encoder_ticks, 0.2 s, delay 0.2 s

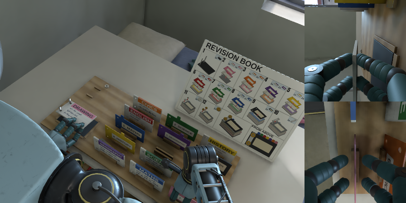R joints 81 102 -100 135 78 -76 39, 302 -370 78, 0 0 -100, 100 -8 0, 17, tips 19 -17 131, 19 17 131, -19 17 131, -19 -17 131. L joints 26 35 -105 119 -66 -94 100, 350 62 59, 99 -7 -10, -10 1 -100, 0, tips 19 6 130, 19 -8 131, -19 -8 131, -19 7 131. Torso joints 671. Base. Camera -67 -373 897, 60 24 -77, 47 -88 9
2975,3205,913,3579,2937,1184,2488,17,19,-17,131,19,17,131,-19,17,131,-19,-17,131,2348,2445,855,3403,1296,976,3188,0,19,6,130,19,-8,131,-19,-8,131,-19,7,131,671,0,0,2048

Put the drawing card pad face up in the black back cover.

2975,3206,913,3580,2936,1185,2487,9,19,-13,131,19,13,131,-19,12,131,-19,-13,131,2349,2446,858,3415,1299,974,3177,0,19,4,128,19,-4,128,-19,-3,128,-19,2,128,671,0,0,2048
